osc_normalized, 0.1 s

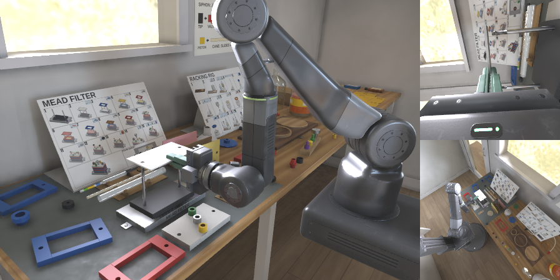R 487 261 162, 100 -1 0, 0 0 -100, 3. Base. Camera -80 817 522, 58 -73 -36, -78 -63 3

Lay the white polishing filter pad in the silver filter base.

[0.001, -0.001, -0.013, 0.000, 0.000, 0.000, 1.00, 0.000, 0.000, 0.000]
